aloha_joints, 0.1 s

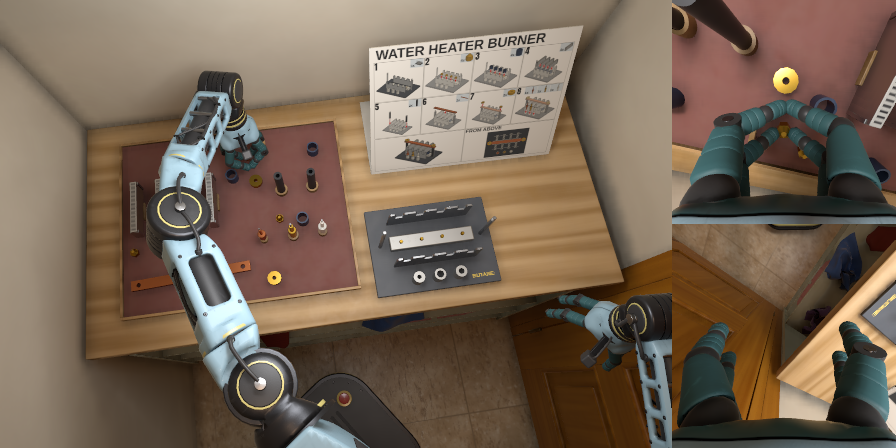R joints 78 18 -73 72 -105 99 141, 547 -77 134, 0 0 -100, 0 100 0, 112, tips 19 -66 131, 19 66 131, -19 66 131, -19 -66 131. L joints 82 83 -105 49 111 -82 -58, 334 658 46, -7 -19 -98, -94 35 0, 0, tips 19 8 127, 19 -4 126, -19 -13 130, -19 12 130. Torso joints 716. Base. Camera 150 175 1077, 21 22 -95, 73 -68 0
[1.423, 1.446, -1.826, 0.851, 1.943, -1.433, -1.018, 0.00, 0.019, 0.008, 0.127, 0.019, -0.004, 0.126, -0.019, -0.013, 0.130, -0.019, 0.012, 0.130, 1.357, 0.311, -1.268, 1.251, -1.841, 1.727, 2.458, 1.00, 0.019, -0.066, 0.131, 0.019, 0.066, 0.131, -0.019, 0.066, 0.131, -0.019, -0.066, 0.131, 0.716, 0.000, 0.000, 0.000]

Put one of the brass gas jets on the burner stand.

[1.590, 1.532, -1.698, 1.019, 1.751, -1.646, -0.938, 0.09, 0.019, 0.015, 0.130, 0.019, -0.013, 0.129, -0.019, -0.010, 0.129, -0.019, 0.010, 0.129, 1.357, 0.311, -1.268, 1.250, -1.841, 1.727, 2.458, 1.00, 0.019, -0.066, 0.131, 0.019, 0.066, 0.131, -0.019, 0.066, 0.131, -0.019, -0.066, 0.131, 0.716, 0.000, 0.000, 0.000]
